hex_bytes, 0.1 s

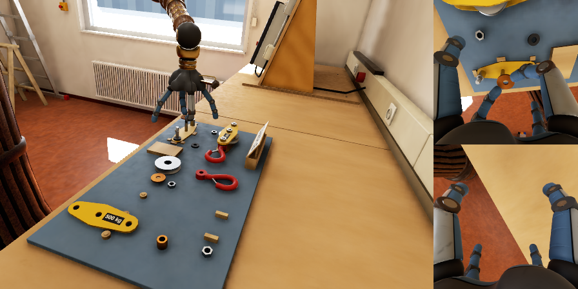R -423 164 -4, 1 100 -1, 2 -1 -100, 195, tips 0 -110 179, 109 0 179, 0 109 179, -109 0 179. L -83 376 913, 0 100 0, 33 0 -94, 33, tips 0 26 163, 115 0 177, 1 -26 164, -115 0 177. Base. Camera 1416, 4 47 88, 100 -8 0

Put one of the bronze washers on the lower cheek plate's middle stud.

8008008008008008000008008008008008008008008008008008008008047F38198037F980AE88800800800800800800800800800800800800800800800
